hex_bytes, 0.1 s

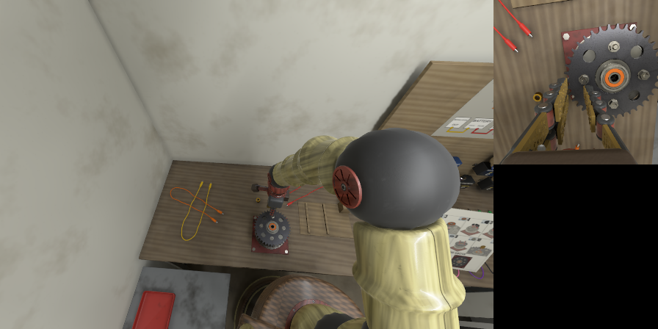R 109 817 331, 0 100 0, -15 0 -99, 23. Base. Camera 976, 0 82 57, 100 0 0

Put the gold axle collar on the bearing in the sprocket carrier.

74A6F8863800802874BE1800800800
